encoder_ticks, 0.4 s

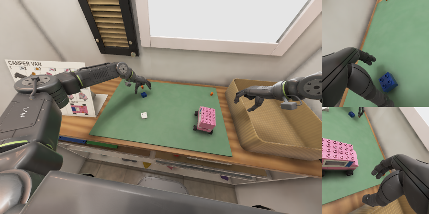R joints 122 80 -121 115 100 -51 -8, 473 -298 183, 1 0 -100, 76 65 0, 44, tips 12 11 105, 20 67 106, 6 67 105, -9 34 55, -18 33 50. L joints 84 44 -98 73 109 -44 -32, 625 202 64, 0 0 -100, -62 78 0, 81, tips 13 10 103, 20 -89 104, 5 -90 105, -8 -34 55, -18 -33 50. Torso joints 675. Base. Head 8 51. Camera 129 11 539, 62 9 -78, 15 -99 0
3441,2954,670,3358,3187,1463,1952,44,12,11,105,20,67,106,6,67,105,-9,34,55,-18,33,50,3007,2544,930,2874,3288,1550,1684,81,13,10,103,20,-89,104,5,-90,105,-8,-34,55,-18,-33,50,675,0,0,2048,2145,2631

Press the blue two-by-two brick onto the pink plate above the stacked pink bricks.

3443,2954,672,3357,3189,1460,1952,44,13,11,105,20,67,106,6,67,105,-9,34,55,-18,32,49,3012,2540,910,2870,3303,1563,1675,52,13,-8,104,20,-72,105,5,-72,105,-8,-34,55,-18,-33,50,673,0,0,2048,2143,2631
